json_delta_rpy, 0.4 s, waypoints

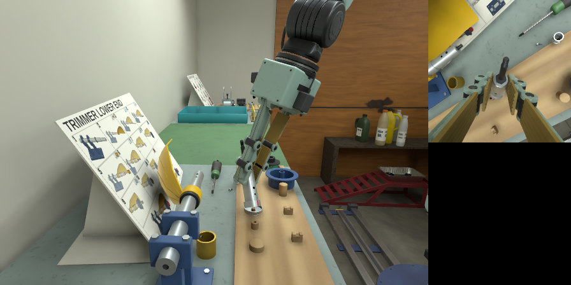R 807 332 109, 36 6 -93, -61 -73 -29, 29. Base. Camera 833 904 347, 9 -96 -28, -100 -9 -1

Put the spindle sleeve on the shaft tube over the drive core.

{"arm": {"position": {"x": 9.3, "y": -8.2, "z": 1.5}, "rotation": {"roll": 5.8, "pitch": 3.0, "yaw": -2.8}, "grip": 0.10}}
